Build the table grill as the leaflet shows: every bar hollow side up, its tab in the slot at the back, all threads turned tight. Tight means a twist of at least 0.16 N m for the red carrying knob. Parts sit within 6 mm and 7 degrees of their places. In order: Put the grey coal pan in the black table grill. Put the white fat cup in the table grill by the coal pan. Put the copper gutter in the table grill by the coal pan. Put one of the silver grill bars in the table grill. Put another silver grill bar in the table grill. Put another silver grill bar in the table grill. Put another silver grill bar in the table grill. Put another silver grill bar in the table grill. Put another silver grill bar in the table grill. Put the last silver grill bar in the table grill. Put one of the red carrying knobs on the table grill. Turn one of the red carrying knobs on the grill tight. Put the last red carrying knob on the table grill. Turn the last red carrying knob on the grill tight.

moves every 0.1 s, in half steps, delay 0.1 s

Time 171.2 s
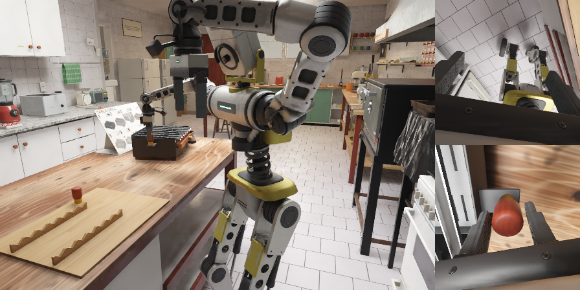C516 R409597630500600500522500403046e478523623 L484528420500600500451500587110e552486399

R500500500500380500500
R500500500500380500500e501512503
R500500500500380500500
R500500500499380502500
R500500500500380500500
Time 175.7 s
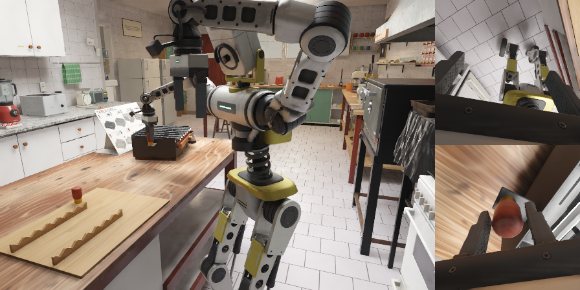C516 R409597630500600500429500570047e476517621 L484528420500600500451500587110e552486399

R500500500500380500500e505514504
R502500501500380500500
R500500500500380500500
R500500500500380500500
R500500500499380502500e503510503
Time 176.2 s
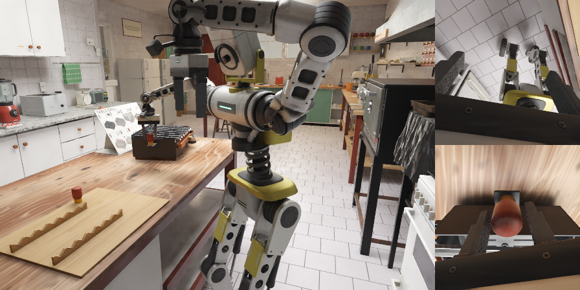C516 R409598630500600499406500467047e477520622 L484528420500600500451500587110e552486399

R500500500499380502500
R500500500502380501500
R500500500502382501500e505508503
R500500500500382500500
R500500500500380500500
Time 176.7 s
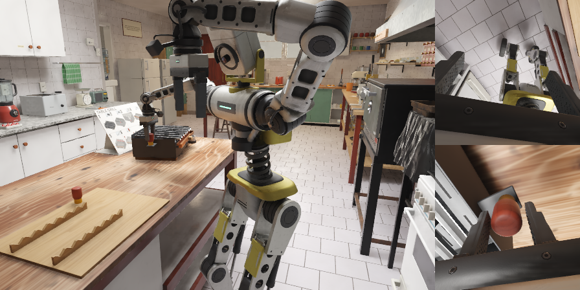C516 R409597630500600500489500401047e478522623 L484528420500600500451500587110e552486399

R500500500500380500500e504508502
R500500500499380502500
R500500500500380500500
R499500502500380500500e504508502
R500500500500380500500
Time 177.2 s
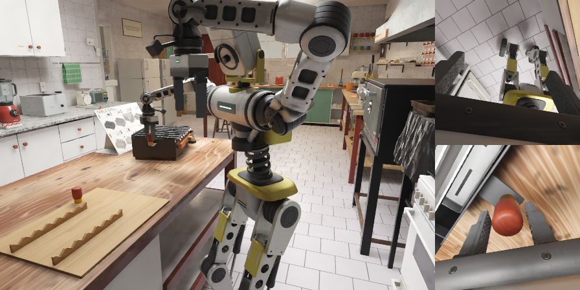C516 R409597630500600500578500438047e478523623 L484528420500600500451500587110e552486399

R500500500500380500500
R500500500500380500500
R500500500500390500460e504510502
R500500500500430500460
R498500499500474500465
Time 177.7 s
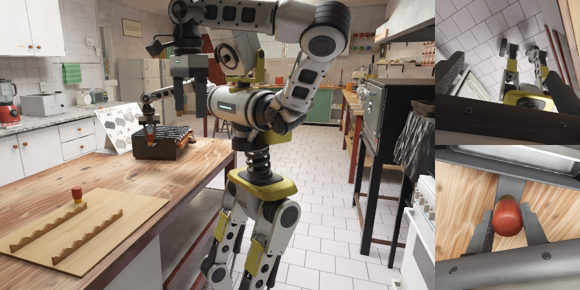C516 R409597630500600500592500540035e479526624 L484528420500600500451500587110e552486399

hold
R498500499500508500500
R498500499500550500500
R498500499500596500500
R498500499500616500500
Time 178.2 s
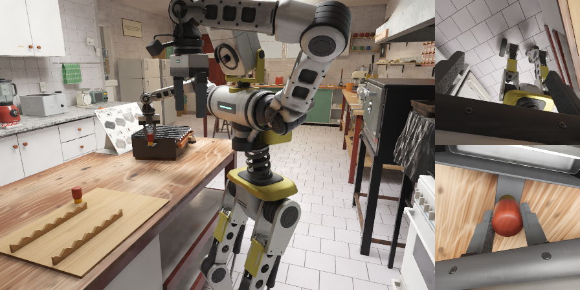C516 R409597630500600500600500507034e479525623 L484528420500600500451500587110e552486399

R498500499500620500500e500500500
R498500499500620500500
R498500499500620500500
R498500499500620500500
R498500499500620500500e498496499
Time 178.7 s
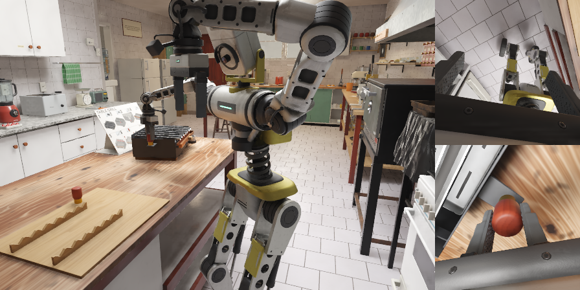C516 R409598630500600500559500419034e478524623 L484528420500600500451500587110e552486399

R498500499500620500500
R498500499500620500500
R498500499500620500500
R498500499500620500500e498498499
R498500499500620500500
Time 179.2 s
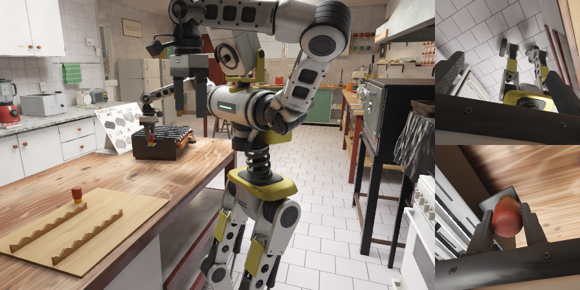C516 R409598630500600500443500418034e478521623 L484528420500600500451500587110e552486399

R498500499500620500500
R498500499500620500500
R498498499498620499500e496494498
R498498499498620499500
R498498499500620500500
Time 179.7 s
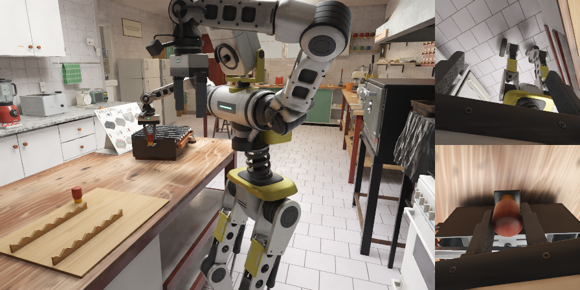C516 R409598630500600499400500505034e477520622 L484528420500600500451500587110e552486399

R498498499500620500500e499492497
R498498499500620500500
R498498499500620500500
R498498499498612499500
R498498499498570499500e498498499
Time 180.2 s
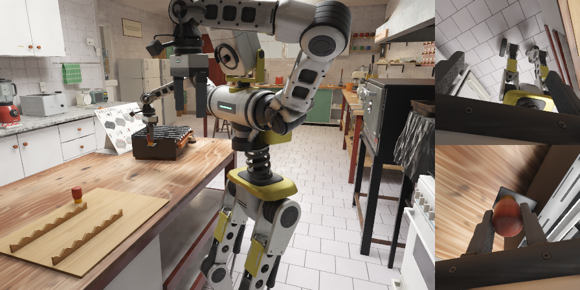C516 R409598630500600500469500595034e476516621 L484528420500600500451500587110e552486399

R498498499500526500500
hold
hold
R498498499500498500512
hold
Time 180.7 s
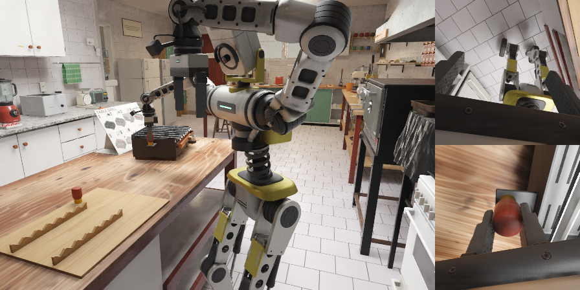C516 R409598630500600500480500598045e476516621 L484528420500600500451500587110e552486399

hold
hold
R502500501500492500500
R500500500500452500500
R500500500500406500500
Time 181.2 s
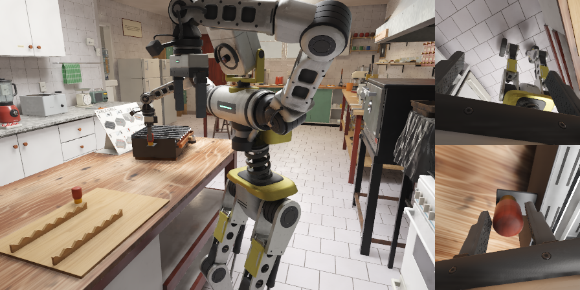C516 R409597630500600500465500594046e476516621 L484528420500600500451500587110e552486399

R500502500500386500500e505514504
R500500500500382500500
R500500500500382500500
R501500503500382500500
R502500501500382500500e505512504
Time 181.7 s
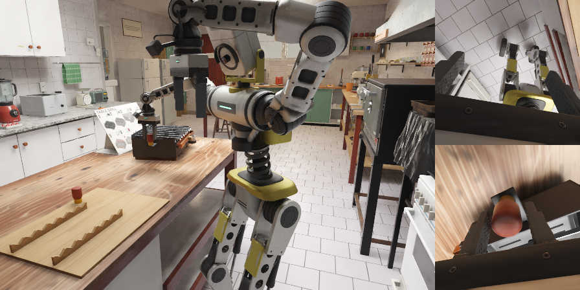C516 R409598630500600500401500513046e477519622 L484528420500600500451500587110e552486399

R500500500500382500500
R498500499500382500500
R500500500500382500500
R500500500499382502500e505508503
R500500500499382502500
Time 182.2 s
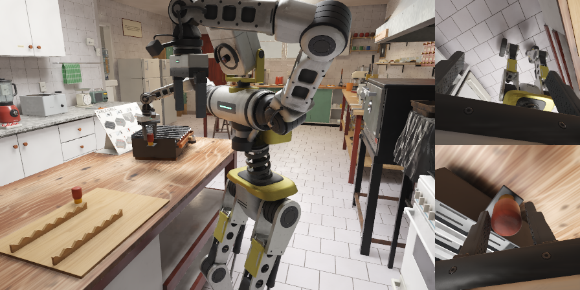C516 R409598630500600500444500417046e477521623 L484529420500600500451500587110e552486399

R500500500500382500500
R500500500500380500500e505510503
R500500500500380500500
R500500500500382500500
R500500500500382500500
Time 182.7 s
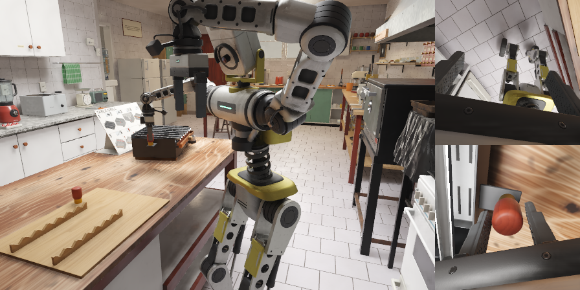C516 R409597630500600500550500413046e478523623 L484528420500600500451500587110e552486399

R500500500499382502500e505510503
R500500500499382502500
R500500500500382500500
R500500500500382500500
R500500500500382500500e504508502
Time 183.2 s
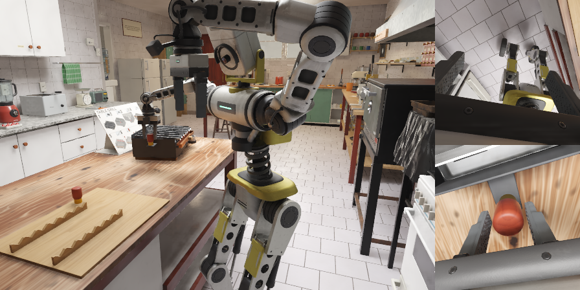C516 R409597630500600500600500506046e478525623 L484528420500600500451500587110e552486399

R500500500500382500500
R500500500500382500500
R500500500500382500500e502506501
R500500500500390500460
R500500500500430500460
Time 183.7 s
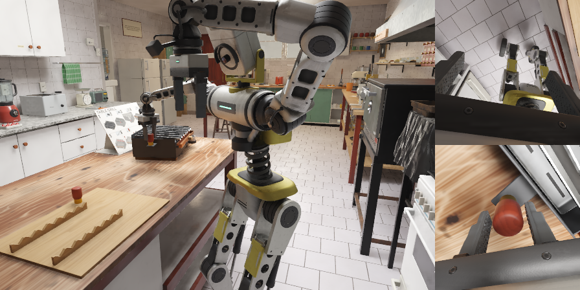C516 R409597630500600500542500591035e479526624 L484528420500600500451500587110e552486399

R500500500500474500465
hold
hold
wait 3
R500500500500550500500
R500500500500600500500e500500500
